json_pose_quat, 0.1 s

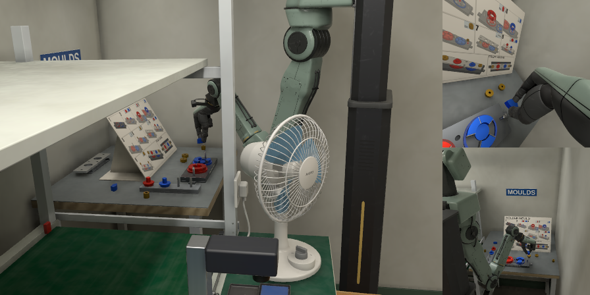R 530 -204 912, 5 -4 -100, 69 -72 7, 3, tips 20 40 148, 21 70 150, 8 53 80, -13 49 71. Base. Camera -149 1437 1371, 33 -90 -27, -94 -33 -3
{"arm": {"position": [0.530, -0.204, 0.912], "rotation": [0.029, 0.927, 0.372, 0.016], "gripper": 0.003, "thumb": [0.020, 0.040, 0.148], "index": [0.021, 0.070, 0.150], "middle": [0.008, 0.053, 0.080], "ring": [-0.013, 0.049, 0.071]}, "base": [0.000, 0.000, 0.000]}

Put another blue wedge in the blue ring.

{"arm": {"position": [0.509, -0.157, 0.909], "rotation": [0.024, 0.943, 0.332, 0.011], "gripper": 0.000, "thumb": [0.021, 0.048, 0.146], "index": [0.022, 0.063, 0.147], "middle": [0.008, 0.053, 0.077], "ring": [-0.013, 0.050, 0.068]}}
